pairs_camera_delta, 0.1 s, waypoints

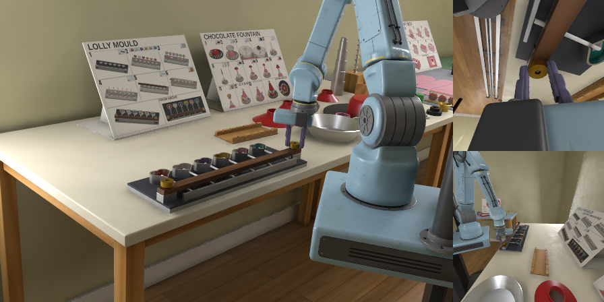R 202 -22 1451, -7 94 34, -97 -14 21, 27. Base. Camera 1303, 7 -94 -34

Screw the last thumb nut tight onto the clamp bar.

position x=+0 y=+0 z=+0 rotation rx=-0.2 ry=+2.8 rz=+1.0 grip=-7 | base forward=+0 left=+0 turn_left=+0.0
